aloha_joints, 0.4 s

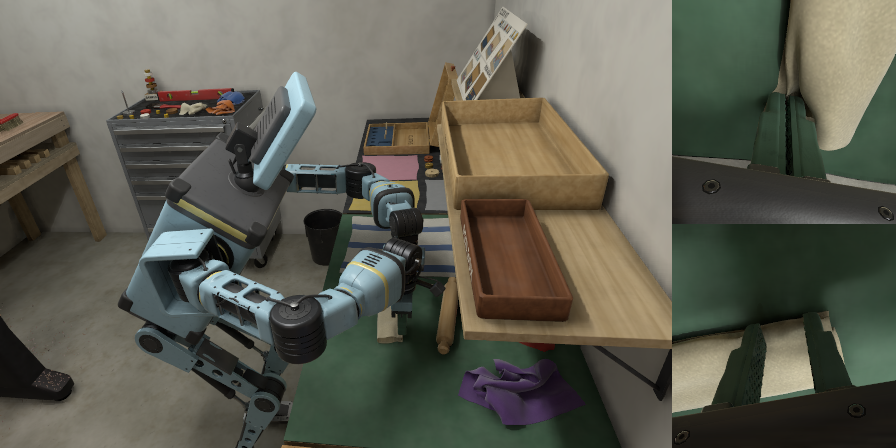R joints 130 37 -95 96 94 -88 60, 552 -182 27, 0 0 -100, -1 -100 0, 29. L joints 123 6 -86 74 90 -95 -23, 548 -15 15, -6 1 -100, -100 4 6, 2. Torso joints 268. Base. Camera 566 -1022 833, -16 84 -52, 99 13 -8
[2.144, 0.103, -1.505, 1.299, 1.563, -1.652, -0.410, 0.02, 2.272, 0.651, -1.653, 1.681, 1.638, -1.529, 1.039, 0.26, 0.268, 0.000, 0.000, 0.000]

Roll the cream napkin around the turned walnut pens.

[2.125, 0.100, -1.516, 1.293, 1.554, -1.638, -0.414, 0.01, 2.268, 0.646, -1.668, 1.665, 1.637, -1.524, 1.023, 0.27, 0.275, 0.000, 0.000, 0.000]
